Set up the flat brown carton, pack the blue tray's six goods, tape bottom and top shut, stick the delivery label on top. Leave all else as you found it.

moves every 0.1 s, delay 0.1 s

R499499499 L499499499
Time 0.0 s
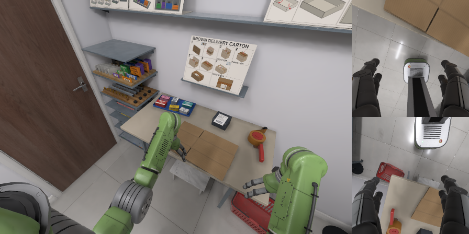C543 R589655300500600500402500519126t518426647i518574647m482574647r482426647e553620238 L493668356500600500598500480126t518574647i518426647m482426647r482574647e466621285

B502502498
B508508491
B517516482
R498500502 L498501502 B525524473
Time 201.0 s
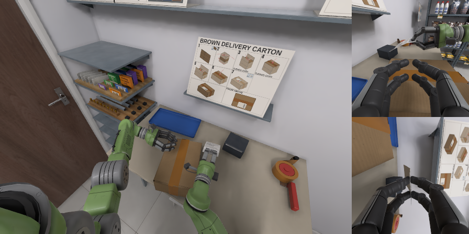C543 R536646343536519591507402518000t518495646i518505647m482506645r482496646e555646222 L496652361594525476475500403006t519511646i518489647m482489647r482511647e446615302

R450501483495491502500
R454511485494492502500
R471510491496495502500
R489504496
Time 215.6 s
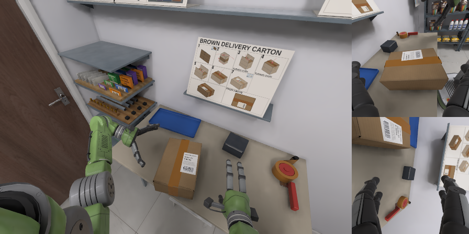C543 R547630302521550584512413549126t519426647i518574647m482574647r482426646e578629195 L472641352590542485476517405126t519602627i518398629m482399629r482600630e440610288

hold
hold
hold
hold
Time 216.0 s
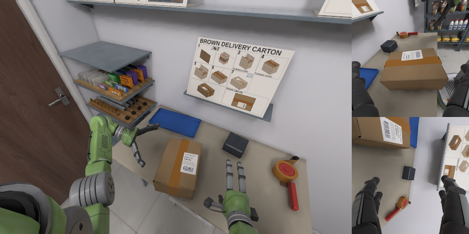C543 R547630302521550584512413549126t519426647i518574647m482574647r482426646e578629195 L472641352590542485476517405126t519602627i518398629m482399629r482600630e440610288

done
